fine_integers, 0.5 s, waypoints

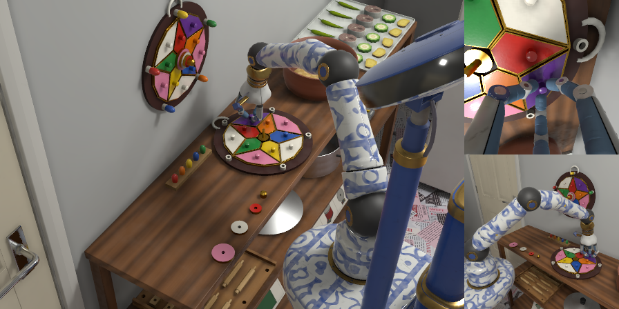R 609 -236 878, 18 -8 -98, 88 -44 19, 17, tips 0 -14 146, 15 8 147, -16 8 147. Base. Camera -392 997 2179, 48 -55 -68, -75 -66 0
60872,-23571,87796,25316,15598,1602,1673,0,-1421,14616,1474,791,14680,-1621,816,14674,0,0,0

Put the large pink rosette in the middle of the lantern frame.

60756,-23355,88958,25319,15598,1601,3917,0,-3020,14676,2633,1528,14686,-2627,1524,14675,-8,7,0
